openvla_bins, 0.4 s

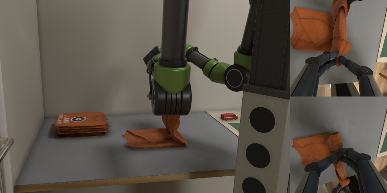R 112 8 1368, 15 97 17, 98 -17 9, 0, tips 0 -6 142, 12 7 145, -12 8 145. L 133 45 1224, 10 89 45, 97 -18 14, 0, tips 0 7 142, 12 -9 145, -12 -9 145. Base. Camera 1307, 2 -97 -24

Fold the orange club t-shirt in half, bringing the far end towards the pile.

113 153 132 131 130 119 0 128 128 128 128 128 128 128 128 128 113 153 132 128 131 118 0 128 128 128 128 128 128 128 128 128 128 128 128
